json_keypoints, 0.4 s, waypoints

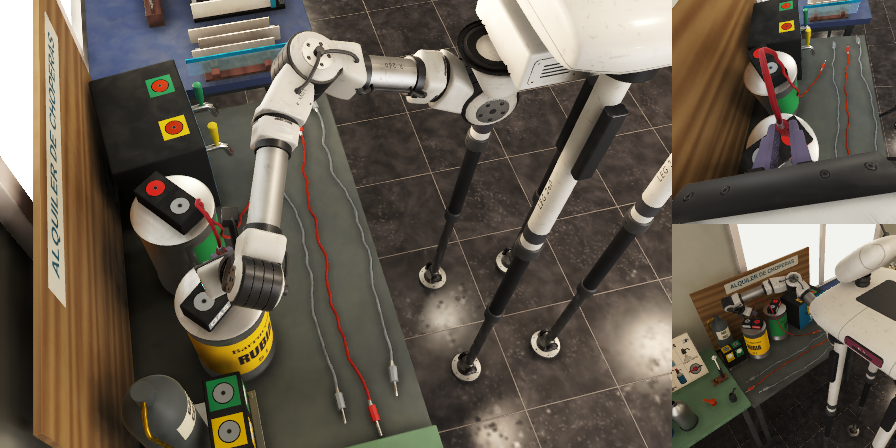R 761 194 360, 20 -65 -73, -96 -28 -1, 15. Base. Camera 708 740 1305, -13 -51 -85, -97 24 0
{"arm": {"points": [737.0, 272.4, 447.8, 777.7, 198.9, 360.3, 744.0, 188.9, 360.1]}, "base": [0.0, 0.0, 0.000]}

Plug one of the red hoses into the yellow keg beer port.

{"arm": {"points": [735.9, 269.6, 432.4, 769.9, 194.9, 344.3, 750.8, 189.1, 344.1]}, "base": [-0.3, -0.3, 0.000]}
